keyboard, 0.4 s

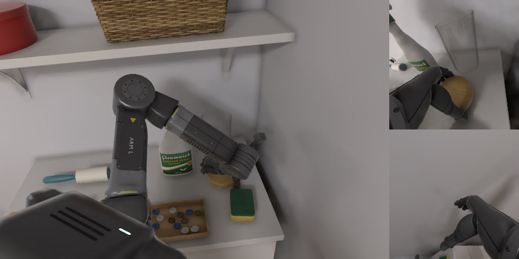R 148 338 80, 27 16 95, 90 32 -31, 96, tips 15 -12 123, 21 106 124, 4 106 125, -13 107 122, -28 104 102. L 53 639 673, 15 95 28, 69 10 -72, 95, tips 15 11 123, 21 -98 126, 4 -99 126, -13 -95 122, -28 -95 106. Camera 661, -4 57 82, 100 6 0

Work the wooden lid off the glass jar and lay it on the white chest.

L> a1 f3 x15 middle -1 1 0 ring 1 1 -1
